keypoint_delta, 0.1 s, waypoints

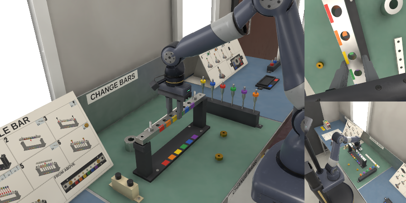R 48 557 936, -2 100 -1, -78 -1 63, 31. Base. Camera 712, -3 47 88, 100 6 0

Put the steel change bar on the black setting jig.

R499503498477501522525501484 B500500500
